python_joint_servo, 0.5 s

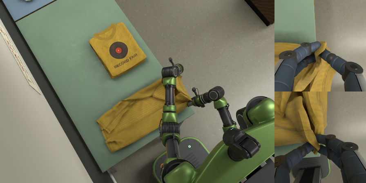R joints 14 -24 131 43 -97 83, 362 -207 891, 29 -2 -96, -6 -100 0, 0, tips 0 -17 143, 12 -1 144, -12 0 145. L joints -38 35 61 32 -66 104, 596 -223 892, 28 -6 -96, -20 -98 0, 0, tips 0 5 144, 12 -7 148, -12 -10 145. Torso joints 655. Base. Camera 155 356 2715, 24 -16 -96, -59 -81 -1
right.servo_j([0.241, -0.422, 2.295, 0.745, -1.691, 1.450])
right.gripper.move(0.000)
right.move_thumb(0.000, -0.017, 0.143)
right.move_index(0.012, -0.001, 0.144)
right.move_middle(-0.012, 0.000, 0.145)
left.servo_j([-0.656, 0.606, 1.062, 0.561, -1.150, 1.820])
left.gripper.move(0.000)
left.move_thumb(0.000, 0.005, 0.144)
left.move_index(0.012, -0.007, 0.148)
left.move_middle(-0.012, -0.010, 0.145)
torso.move(0.655)
base.move(0.000, 0.000, 0.000)

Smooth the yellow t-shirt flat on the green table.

right.servo_j([0.272, -0.441, 2.332, 0.754, -1.692, 1.413])
right.gripper.move(0.001)
right.move_thumb(0.000, 0.000, 0.136)
right.move_index(0.012, -0.014, 0.137)
right.move_middle(-0.012, -0.013, 0.137)
left.servo_j([-0.674, 0.594, 1.120, 0.526, -1.153, 1.841])
left.move_thumb(0.000, -0.017, 0.132)
left.move_index(0.012, 0.014, 0.137)
left.move_middle(-0.012, 0.004, 0.139)
